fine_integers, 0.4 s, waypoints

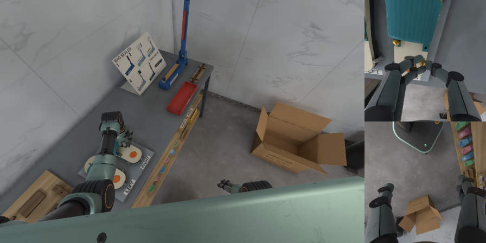R 165 -238 956, 6 0 -100, 85 53 5, 126, tips 0 -75 146, 12 74 147, -12 74 147. L 515 245 902, 0 0 -100, 90 -44 0, 0, tips 0 8 145, 12 -12 147, -12 -4 145. Base. Camera 121 -9 1678, 54 -7 -84, -13 -99 0
16514,-23799,95610,14958,27019,473,12610,0,-7491,14557,1152,7366,14673,-1152,7366,14673,51514,24478,90178,26611,16667,-8,0,0,834,14487,1152,-1205,14674,-1151,-433,14517,0,0,0

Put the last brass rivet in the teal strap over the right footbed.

16543,-23831,95596,14871,27099,499,12610,0,-7487,14559,1151,7360,14675,-1151,7361,14675,51909,25248,89879,26617,16670,-12,0,0,173,14174,1152,-177,14289,-1152,-594,14587,64,-30,0
